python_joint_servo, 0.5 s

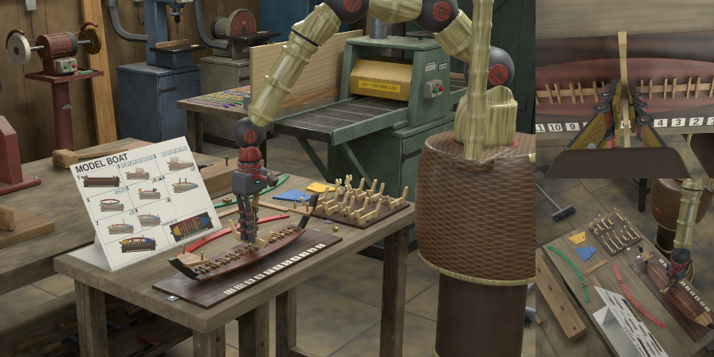R joints -47 44 29 75 0 32 47, 465 470 71, 0 -1 -100, 1 -100 1, 7. Torso joints 413. Camera -837 1945 828, 62 -73 -29, -77 -64 0
arm.servo_j([-0.825, 0.767, 0.505, 1.315, -0.004, 0.554, 0.818])
arm.gripper.move(0.007)
torso.move(0.413)

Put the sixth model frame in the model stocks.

arm.servo_j([-0.838, 0.769, 0.505, 1.313, -0.020, 0.557, 0.845])
arm.gripper.move(0.000)
